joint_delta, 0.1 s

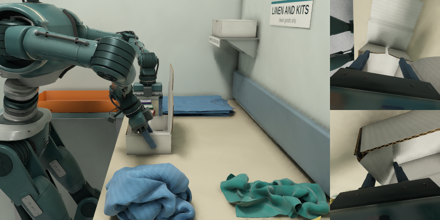R joints 85 31 -120 121 -144 66 -69, 406 -82 44, 47 10 -88, -1 99 11, 46. L joints 77 39 -95 113 76 -82 -15, 390 125 81, 0 0 -100, 100 0 0, 84. Torso joints 417. Base. Camera 410 -1098 455, 4 96 -28, 100 -4 0

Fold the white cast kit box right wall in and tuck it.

R486461480482456567521489 L489498492495490511500501 T499 B500500500
